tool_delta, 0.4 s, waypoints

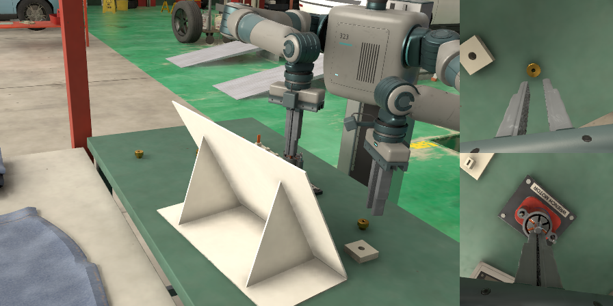R 178 450 1111, 0 100 0, 85 0 -53, 2. L 352 507 932, 0 100 0, -9 0 100, 22. Camera 564, 2 39 92, 100 -5 0

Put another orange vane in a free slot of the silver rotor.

R500499512500500500498 L500500500
